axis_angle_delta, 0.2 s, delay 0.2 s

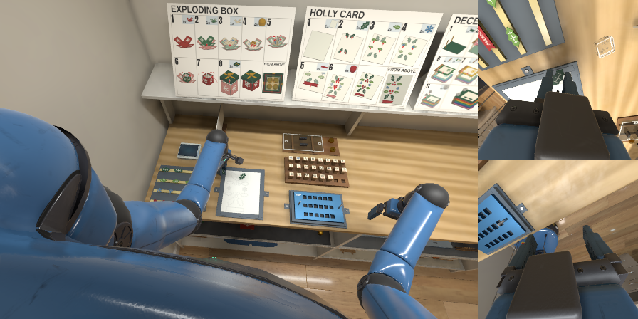R 521 -367 117, 0 0 -100, 0 -100 0, 94. L 515 290 47, 0 0 -100, 98 -19 0, 23. Base. Head 23 58. Camera 94 27 919, 49 21 -85, 39 -92 0

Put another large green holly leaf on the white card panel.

right position: 0.0 0.0 0.0
left position: 1.5 -4.5 -1.6; rotation: -0.01 0.00 -1.00 14.4; gripper: 0.0
base: 0.0 0.0 0.0
